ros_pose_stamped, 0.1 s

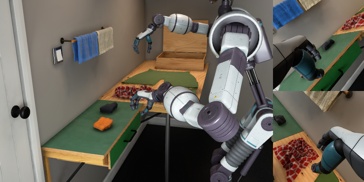R 675 -466 1090, -1 0 -100, 91 42 -1, 60, tips 21 17 153, 30 98 154, 6 98 154. L 533 160 875, 42 -14 -90, -81 39 -44, 36, tips 21 -30 153, 30 -86 155, 6 -86 155. Base. Camera 105 1658 1491, 27 -91 -31, -96 -28 -2
right_pose: {position: {x: 0.6746, y: -0.4656, z: 1.0901}, orientation: {x: -0.537, y: -0.844, z: 0.002, w: 0.002}}
right_gripper: {position: 0.0604}
right_thumb: {thumb_x: 0.0213, thumb_y: 0.0172, thumb_z: 0.1532}
right_index: {index_x: 0.0297, index_y: 0.0979, index_z: 0.1542}
right_middle: {middle_x: 0.0061, middle_y: 0.0982, middle_z: 0.1541}
left_pose: {position: {x: 0.5333, y: 0.1602, z: 0.8750}, orientation: {x: -0.521, y: 0.822, z: -0.178, w: 0.144}}
left_gripper: {position: 0.0356}
left_thumb: {thumb_x: 0.0210, thumb_y: -0.0298, thumb_z: 0.1530}
left_index: {index_x: 0.0300, index_y: -0.0858, index_z: 0.1549}
left_middle: {middle_x: 0.0056, middle_y: -0.0860, middle_z: 0.1546}
base: {forward: 0.0000, left: 0.0000, turn_left: 0.000}

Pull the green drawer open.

right_pose: {position: {x: 0.6750, y: -0.4654, z: 1.0905}, orientation: {x: -0.537, y: -0.844, z: 0.002, w: 0.002}}
right_gripper: {position: 0.0602}
right_thumb: {thumb_x: 0.0214, thumb_y: 0.0170, thumb_z: 0.1530}
right_index: {index_x: 0.0294, index_y: 0.0981, index_z: 0.1542}
right_middle: {middle_x: 0.0061, middle_y: 0.0980, middle_z: 0.1541}
left_pose: {position: {x: 0.5242, y: 0.1681, z: 0.8570}, orientation: {x: -0.550, y: 0.787, z: -0.213, w: 0.178}}
left_thumb: {thumb_x: 0.0211, thumb_y: -0.0296, thumb_z: 0.1531}
left_index: {index_x: 0.0300, index_y: -0.0856, index_z: 0.1549}
left_middle: {middle_x: 0.0057, middle_y: -0.0854, middle_z: 0.1546}
base: {forward: 0.0000, left: 0.0002, turn_left: 0.000}
